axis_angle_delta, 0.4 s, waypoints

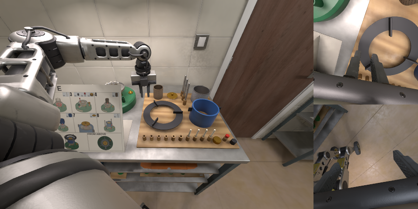R 250 -379 213, 0 0 -100, 0 -100 0, 110. L 452 340 158, 1 1 -100, 65 -76 -1, 22. Base. Head 33 41. Camera 111 46 478, 63 41 -66, 54 -84 0

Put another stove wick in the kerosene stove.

right position: 0.0 0.0 0.0
left position: -1.0 -16.2 -2.0; rotation: -0.96 0.27 0.05 0.7
base: 0.0 0.0 0.0
